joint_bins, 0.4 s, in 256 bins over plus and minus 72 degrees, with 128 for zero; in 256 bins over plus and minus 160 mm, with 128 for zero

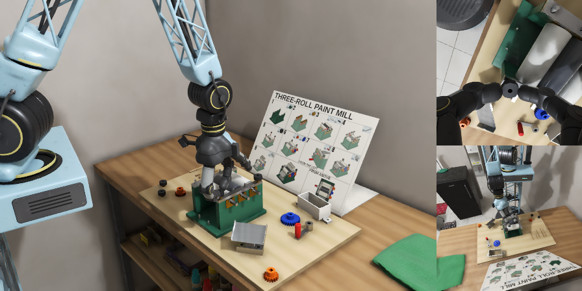R joints 25 27 17 137 -20 16 -27, 502 -64 143, 4 3 -100, 80 59 6, 19, tips 0 -21 162, 30 125 157, 0 21 164, -30 126 156. Torso joints 577. Base. Camera 84 -971 720, 39 83 -41, 89 -45 -6

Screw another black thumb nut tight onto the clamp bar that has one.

102 126 102 129 157 126 187 8 128 128 129 128 128 128 128 128 128 128 128 128 128 128 128 128
